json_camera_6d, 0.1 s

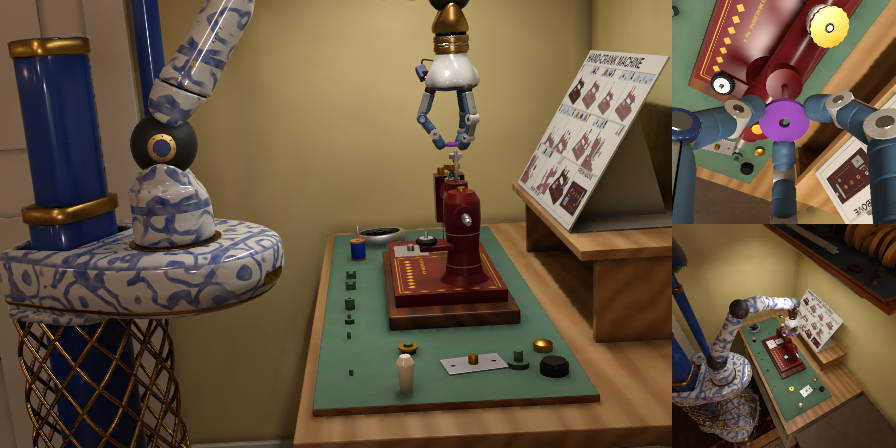R 205 -144 1388, 7 97 23, 100 -6 -4, 31, tips 0 -23 146, 21 12 146, -20 11 146. Base. Camera 482, -7 -97 -23
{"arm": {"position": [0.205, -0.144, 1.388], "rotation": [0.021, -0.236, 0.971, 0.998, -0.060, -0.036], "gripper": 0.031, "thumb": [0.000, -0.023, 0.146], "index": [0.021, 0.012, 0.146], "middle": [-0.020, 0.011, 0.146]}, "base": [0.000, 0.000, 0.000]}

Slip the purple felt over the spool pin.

{"arm": {"position": [0.206, -0.138, 1.387], "rotation": [0.021, -0.236, 0.971, 0.998, -0.060, -0.036], "gripper": 0.016, "thumb": [0.000, -0.015, 0.143], "index": [0.010, 0.006, 0.142], "middle": [-0.009, 0.005, 0.142]}, "base": [0.000, 0.000, 0.000]}
